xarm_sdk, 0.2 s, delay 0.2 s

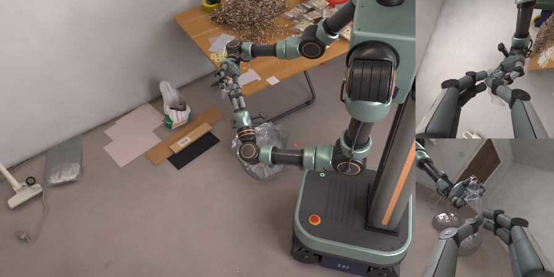R 533 -33 795, -11 99 12, 73 0 69, 0, tips 0 -9 145, 12 4 144, -12 4 144. L 482 12 817, 42 -82 38, 3 -41 -91, 0, tips 0 9 146, 12 -3 144, -12 -3 143. Camera 146 1086 1853, 27 -61 -75, -95 -29 -10
right.set_servo_cartesian([532.8, -33.0, 794.5, 80.3, -45.8, -166.7])
right.set_gripper_position(0)
right.move_thumb(0.0, -8.9, 145.3)
right.move_index(11.5, 4.0, 143.6)
right.move_middle(-11.5, 3.8, 143.8)
left.set_servo_cartesian([482.3, 11.7, 817.1, -67.2, -8.8, -156.5])
left.set_gripper_position(0)
left.move_thumb(0.0, 9.1, 145.8)
left.move_index(11.5, -3.5, 143.5)
left.move_middle(-11.5, -3.3, 143.5)

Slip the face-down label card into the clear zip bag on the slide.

right.set_servo_cartesian([524.2, -33.4, 792.9, 67.7, -80.7, -154.8])
right.move_thumb(0.0, -7.7, 144.8)
right.move_index(11.5, 2.1, 143.5)
right.move_middle(-11.5, 2.7, 143.3)
left.set_servo_cartesian([482.1, 11.7, 817.1, -67.2, -8.8, -156.5])
left.move_thumb(0.0, 7.1, 144.9)
left.move_index(11.5, -2.3, 143.0)
left.move_middle(-11.5, -2.2, 143.0)
